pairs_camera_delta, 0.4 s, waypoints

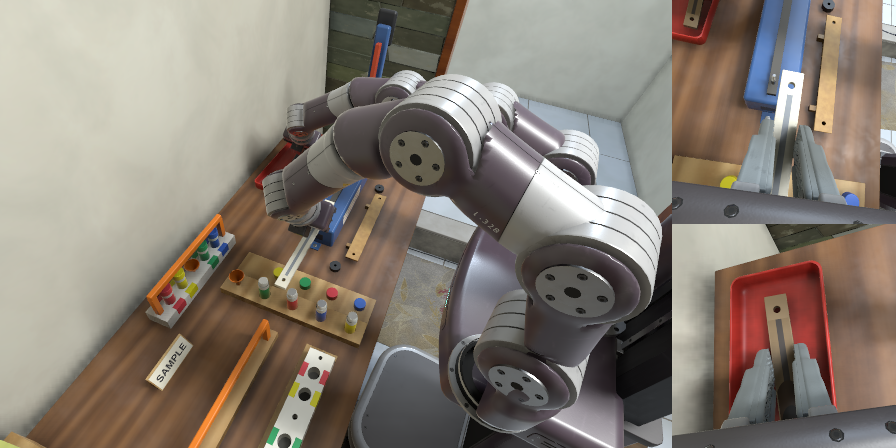R -97 -230 1122, -5 9 99, 92 39 1, 21. L -39 -10 773, 15 14 98, 93 32 -19, 21. Base. Camera 730, 8 -66 -75

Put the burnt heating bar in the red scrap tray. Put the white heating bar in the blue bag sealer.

R: position x=-1 y=+7 z=+7 rotation rx=+0.3 ry=-0.1 rz=+0.1 grip=+12 | L: position x=+0 y=+0 z=+0 grip=-21 | base forward=+0 left=+0 turn_left=+0.0
